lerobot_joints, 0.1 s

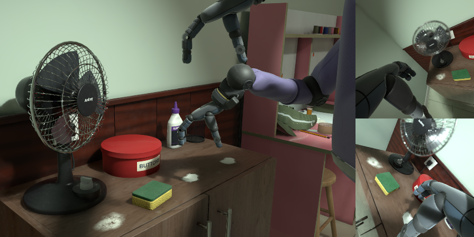R joints 12 39 -20 113 13 -81 49, 459 -332 938, -1 0 -100, 94 -34 -1, 83, tips 17 -11 104, 26 92 107, 7 92 107. L joints 95 0 -83 91 -124 96 -93, 471 -79 1184, 0 0 -100, -100 0 0, 83, tips 17 11 104, 26 -92 107, 7 -92 107. Torso joints 453. Camera 573 556 1225, -6 -97 -24, -100 5 2
{"right_j1.pos": 12.4, "right_j2.pos": 38.6, "right_j3.pos": -20.1, "right_j4.pos": 113.1, "right_j5.pos": 13.5, "right_j6.pos": -81.1, "right_j7.pos": 49.2, "right_grip.pos": 100, "right_thumb_x.pos": 16.7, "right_thumb_y.pos": -10.9, "right_thumb_z.pos": 104.2, "right_index_x.pos": 26.3, "right_index_y.pos": 91.8, "right_index_z.pos": 106.6, "right_middle_x.pos": 7.2, "right_middle_y.pos": 91.8, "right_middle_z.pos": 106.6, "left_j1.pos": 95.4, "left_j2.pos": -0.1, "left_j3.pos": -83.1, "left_j4.pos": 90.9, "left_j5.pos": -124.1, "left_j6.pos": 96.3, "left_j7.pos": -93.1, "left_grip.pos": 100, "left_thumb_x.pos": 16.7, "left_thumb_y.pos": 10.8, "left_thumb_z.pos": 104.2, "left_index_x.pos": 26.3, "left_index_y.pos": -91.8, "left_index_z.pos": 106.6, "left_middle_x.pos": 7.2, "left_middle_y.pos": -91.8, "left_middle_z.pos": 106.6, "t1.pos": 453.0}

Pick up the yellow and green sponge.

{"right_j1.pos": 19.6, "right_j2.pos": 30.4, "right_j3.pos": -24.5, "right_j4.pos": 102.2, "right_j5.pos": 6.5, "right_j6.pos": -80.7, "right_j7.pos": 51.5, "right_grip.pos": 100, "right_thumb_x.pos": 16.7, "right_thumb_y.pos": -10.8, "right_thumb_z.pos": 104.2, "right_index_x.pos": 26.3, "right_index_y.pos": 91.7, "right_index_z.pos": 106.6, "right_middle_x.pos": 7.2, "right_middle_y.pos": 91.7, "right_middle_z.pos": 106.6, "left_j1.pos": 95.4, "left_j2.pos": -0.1, "left_j3.pos": -83.1, "left_j4.pos": 90.9, "left_j5.pos": -124.1, "left_j6.pos": 96.3, "left_j7.pos": -93.0, "left_grip.pos": 100, "left_thumb_x.pos": 16.7, "left_thumb_y.pos": 10.8, "left_thumb_z.pos": 104.2, "left_index_x.pos": 26.3, "left_index_y.pos": -91.8, "left_index_z.pos": 106.6, "left_middle_x.pos": 7.2, "left_middle_y.pos": -91.8, "left_middle_z.pos": 106.6, "t1.pos": 453.1}
